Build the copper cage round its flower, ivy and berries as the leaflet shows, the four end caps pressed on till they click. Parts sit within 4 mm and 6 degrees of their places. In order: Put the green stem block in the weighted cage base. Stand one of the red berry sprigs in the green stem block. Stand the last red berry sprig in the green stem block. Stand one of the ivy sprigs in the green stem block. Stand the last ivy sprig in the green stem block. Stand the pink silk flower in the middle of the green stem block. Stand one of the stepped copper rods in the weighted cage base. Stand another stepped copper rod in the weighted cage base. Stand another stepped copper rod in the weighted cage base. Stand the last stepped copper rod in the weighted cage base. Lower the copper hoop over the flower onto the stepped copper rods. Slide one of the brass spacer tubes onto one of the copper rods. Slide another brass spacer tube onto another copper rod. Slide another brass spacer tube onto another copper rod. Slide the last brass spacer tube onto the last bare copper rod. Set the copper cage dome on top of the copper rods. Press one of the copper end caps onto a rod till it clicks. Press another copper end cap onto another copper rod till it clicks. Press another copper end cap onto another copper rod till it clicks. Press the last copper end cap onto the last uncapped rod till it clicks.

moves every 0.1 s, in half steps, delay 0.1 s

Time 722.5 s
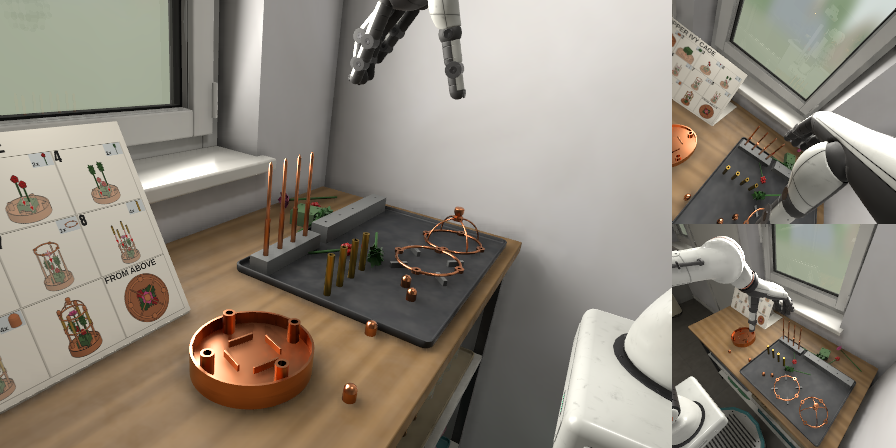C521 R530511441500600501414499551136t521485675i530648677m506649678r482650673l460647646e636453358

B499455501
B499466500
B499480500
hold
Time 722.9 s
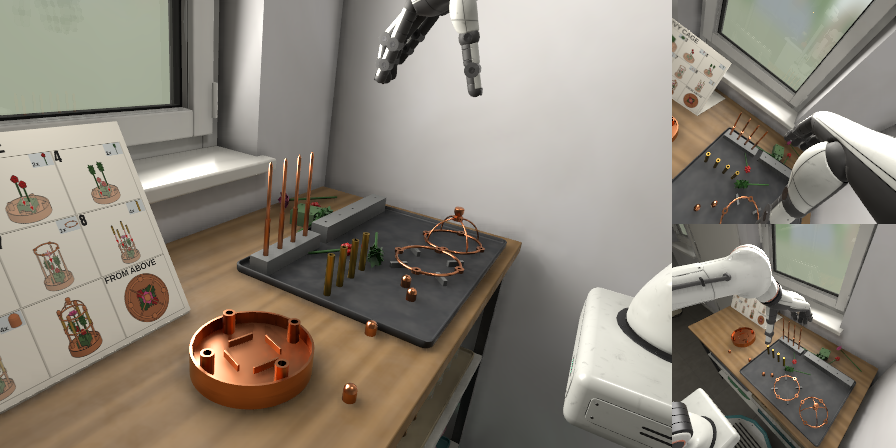C521 R541511459500600500414499551136t521484675i530648677m506649678r482650673l460647646e646453375

hold
hold
hold
hold
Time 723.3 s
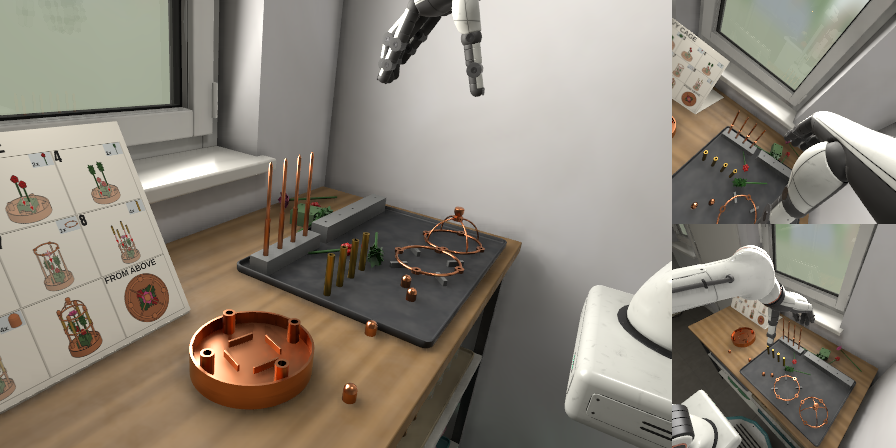C521 R541511459500600501414499551136t521484675i530648677m506649678r482650673l460647646e647453377

hold
Ri498500500m500482499r500493501l500499500
Ri495500500m500444486r500461498l502479508
Ri493500499m502421452r502417467l507436502
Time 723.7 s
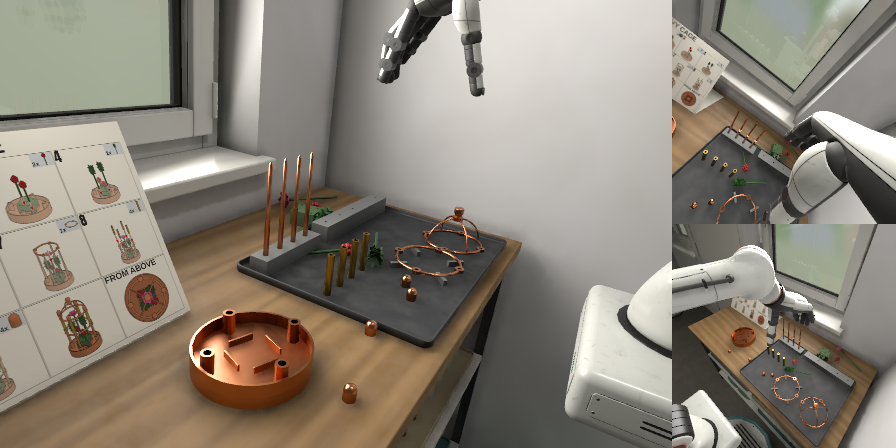C521 R542511460500600501414499551136t521485675i529648677m506645678r482648673l460647646e647453377

Ri494500499m503437433r503419431l510413468
Rm503472446r502456431l507435435
Rm501494475r501491461l502475443
Rm500499493r501499491l500499470
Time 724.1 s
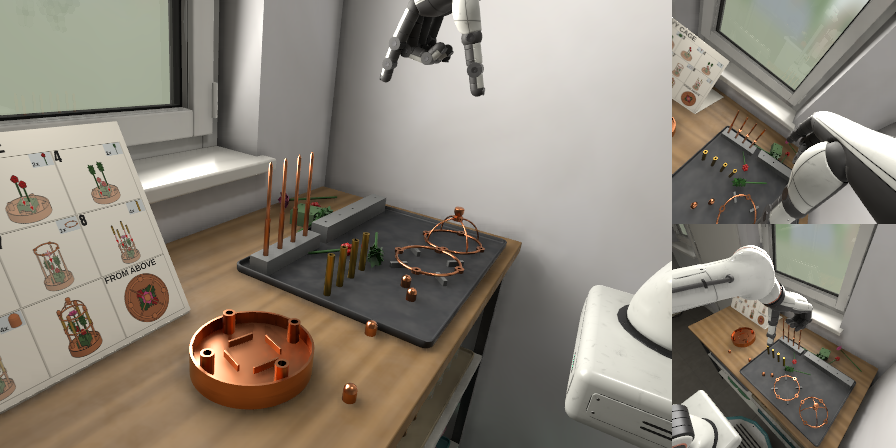C521 R542511460500600501414499551099t521484675i522648676m508562612r485557609l469555616e647454377

Rr501500497l501501495
Rm500500499r501500497l501500497
Rr500500497l501501498
Rr500500497l500501497
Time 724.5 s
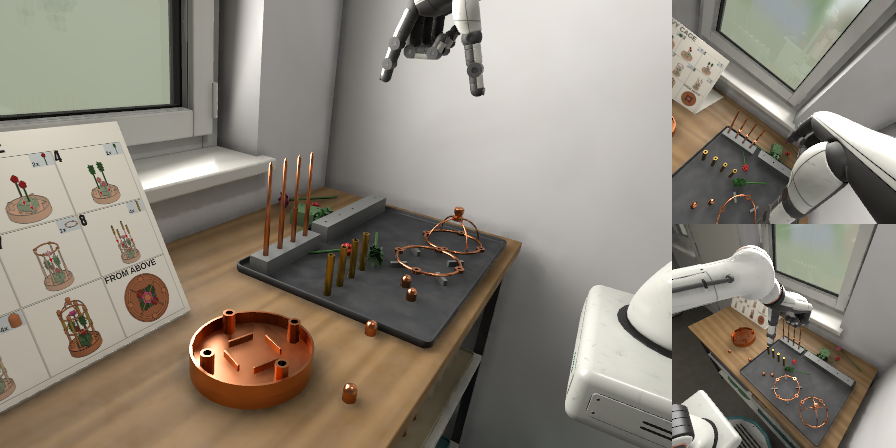C521 R542511460500600501414499551099t521484675i522648676m508562606r486557598l470554588e647453377

Rr500500497
R497506505500504500500t500505501i500488502
R484518517498512498500t500510501i500482502
R472532530497522496500t500512501i500483501
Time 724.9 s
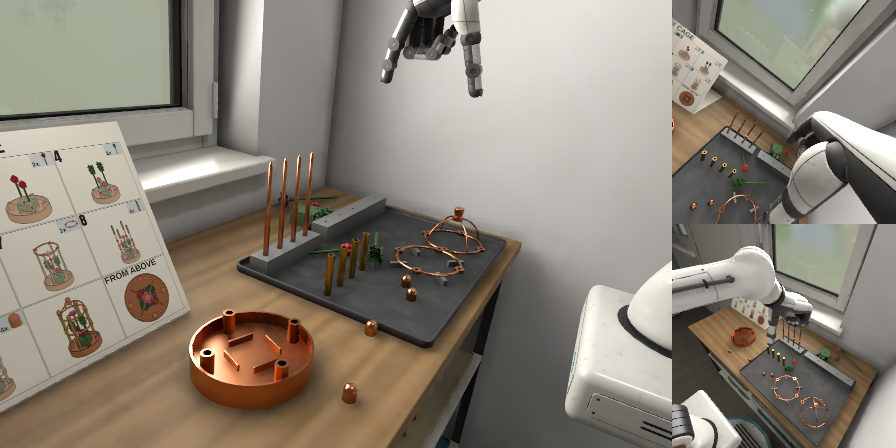C521 R541512460500600500415500553092t522487676i522641677m509562605r486557594l470555585e647453377

R460546544497530496500t500513500i500487500
R453556552498536498500t500512500i500487500
R451560554500538498500t500513500i500486500
R451560554500538498500t500513500i500494500
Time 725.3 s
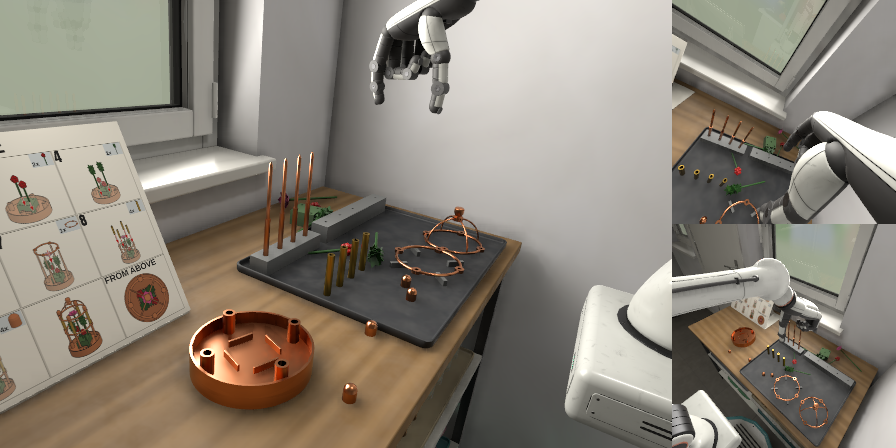C521 R532522470502600497430504571066t522504676i522621678m509562605r486557594l470555585e639451386

R451558554502538498500t500512500i500495500
R451562554502540498500t500501500i500497500
R451562552502540498500t500511500i501483499m500500497r500501497l501501498
R453564552502538500500t500503500i500499500m501500500r500500499l501500500
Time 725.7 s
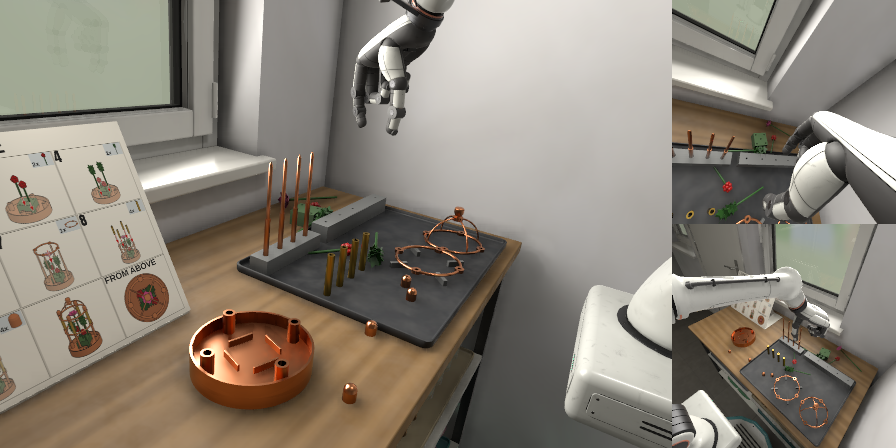C521 R522535482504600494454507588052t522514677i522613678m509562605r486557594l470555585e624452397

R453564552504538499500t499504500i499503500m500500501
R455564549504540499500r500500501l500500501
R455564549506538501500
R455564547506538501500
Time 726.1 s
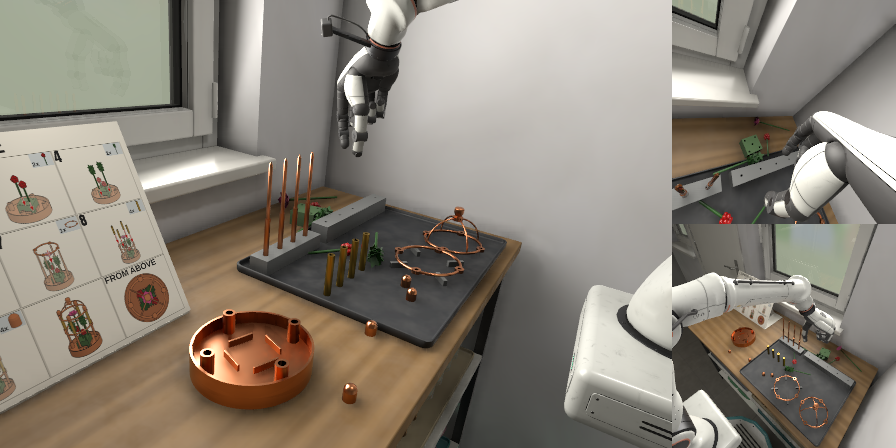C521 R512549493503600493481507598046t521519677i521613678m509562606r486557594l470555585e606457409

R457568547506540501500
R458570547506538501500
R458574545506538501500
R460578542506536501500
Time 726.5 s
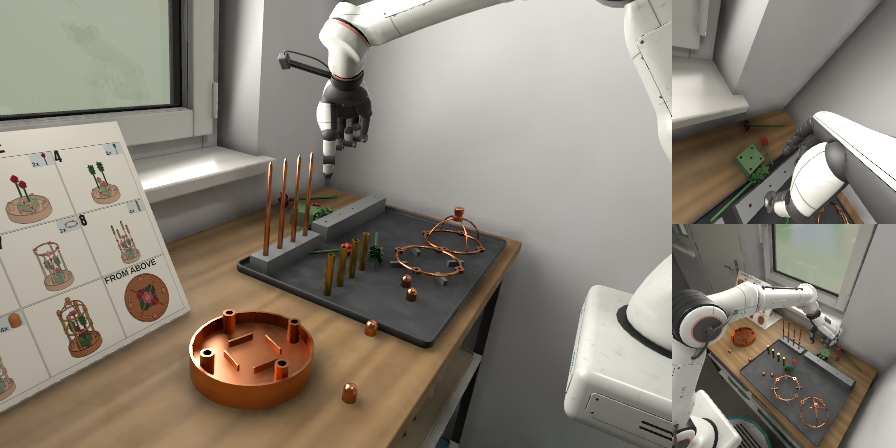C521 R502564504501600496510504599046t521519677i521613678m509562606r486557594l470556585e589467419

R464586540508534501500
R473584532506528501500
R485570519504516501500
R495542509505506503500
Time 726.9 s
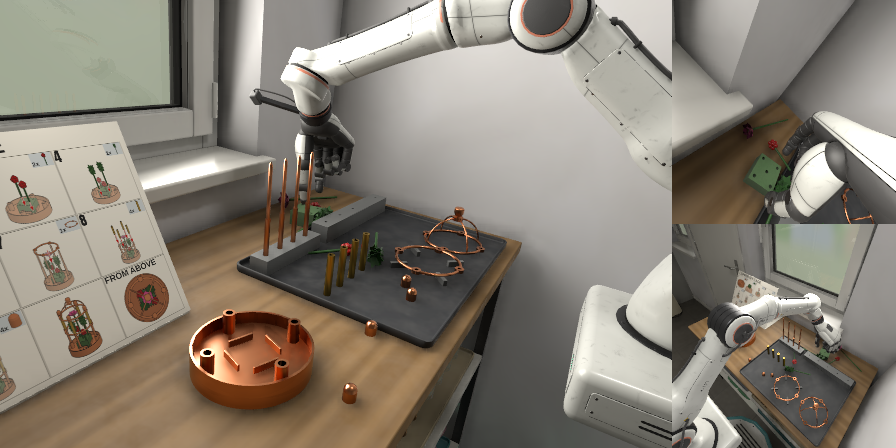C521 R495582512501600499533501595046t521519677i521613678m509562606r486557594l470556585e573484427

R498516502
hold
R502496500500500500500
hold
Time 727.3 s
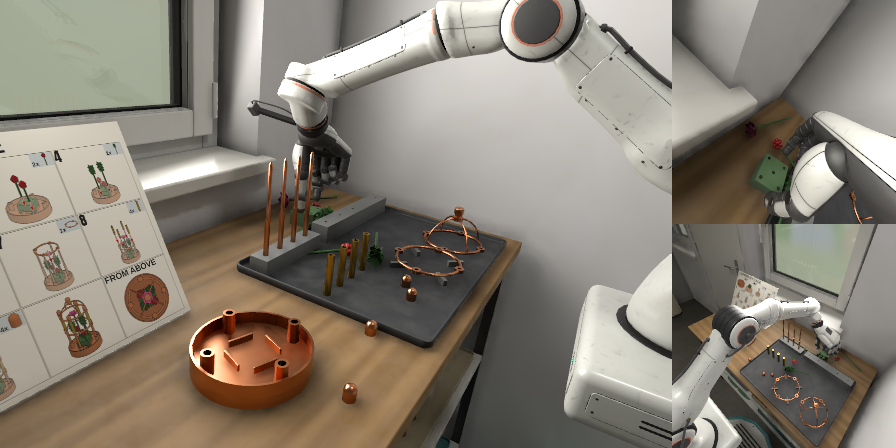C521 R494586513499600500534500594046t521519677i521613678m509562606r486557594l470556585e571488428

R502498500
R500506500
R496520503
R496528503
